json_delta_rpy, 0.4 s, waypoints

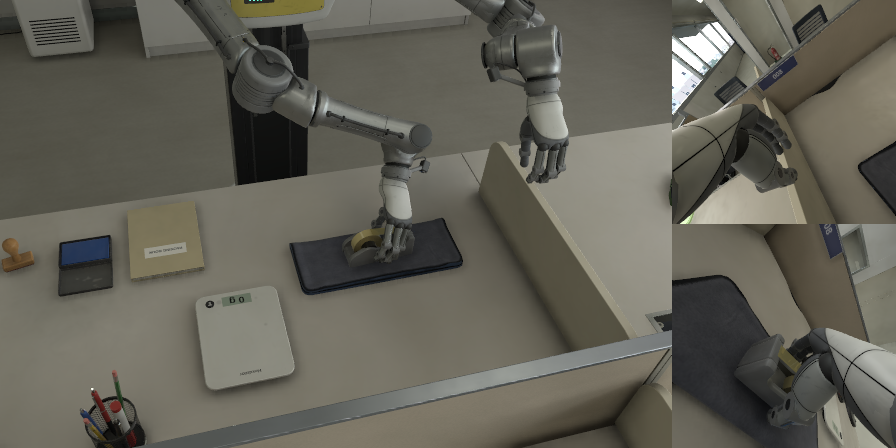R 595 133 33, 8 -42 -90, 100 1 9, 70, tips 11 7 134, 25 92 136, 6 94 136, -11 96 131. L 661 400 263, 0 0 -100, -100 0 0, 30, tips 15 -27 134, 25 -73 135, 6 -74 136, -11 -74 131. Camera 1497 -243 1101, -66 20 -72, 25 97 4

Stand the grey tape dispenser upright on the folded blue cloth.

{"right": {"position": {"x": -0.2, "y": 0.2, "z": 9.7}, "grip": 0.76, "thumb": {"thumb_x": -0.9, "thumb_y": -4.5, "thumb_z": 0.0}, "index": {"index_x": 0.0, "index_y": 6.3, "index_z": 0.0}, "middle": {"middle_x": 0.0, "middle_y": 3.6, "middle_z": -0.3}, "ring": {"ring_x": 0.2, "ring_y": 4.0, "ring_z": 0.0}}, "left": {"position": {"x": 0.1, "y": 0.0, "z": 0.0}, "rotation": {"roll": 0.3, "pitch": 0.1, "yaw": 0.2}, "thumb": {"thumb_x": 0.4, "thumb_y": 0.3, "thumb_z": 0.1}, "index": {"index_x": 0.0, "index_y": 0.2, "index_z": 0.0}, "middle": {"middle_x": 0.0, "middle_y": -0.1, "middle_z": 0.0}, "ring": {"ring_x": 0.0, "ring_y": 0.2, "ring_z": 0.0}}}
